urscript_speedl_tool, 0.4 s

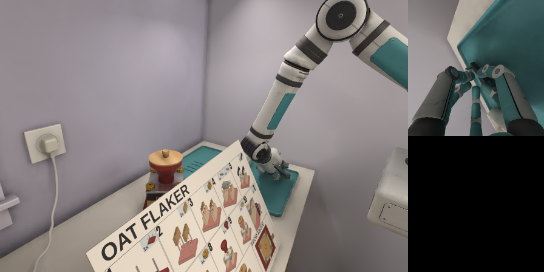R 313 441 824, 55 61 58, -82 24 52, 21, tips 0 -18 145, 20 -10 146, 9 19 146, -10 14 144, -17 -5 144. Base. Camera 1259, 1 36 93, 100 -4 0

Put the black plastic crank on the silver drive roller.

speedl(in_tool([-0.024, 0.018, -0.062, -0.10, 0.16, -0.10]), a=5)
rq_move(226)
set_thumb([0.000, 0.000, 0.000])
set_index([0.000, 0.000, 0.000])
set_middle([0.000, 0.000, 0.000])
set_ring([0.000, 0.000, 0.000])
set_little([0.000, 0.000, 0.000])
set_base([0.000, 0.000, 0.000])
